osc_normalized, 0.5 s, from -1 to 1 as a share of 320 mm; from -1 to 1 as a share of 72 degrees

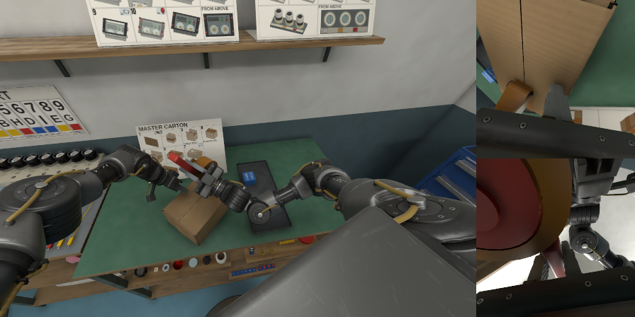R 554 -77 317, 76 55 34, -41 82 -41, 22. L 610 -48 120, -12 -48 -87, 84 42 -35, 0. Base. Head -29 45. Camera 119 -39 756, 61 -34 -71, -49 -87 0

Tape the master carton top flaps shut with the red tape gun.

[-0.172, 0.339, -0.055, -0.145, -0.075, 0.001, 1.00, -0.001, 0.002, 0.000, 0.000, 0.000, 0.000, 1.00, 0.000, 0.000, 0.000, 0.000, 0.000]
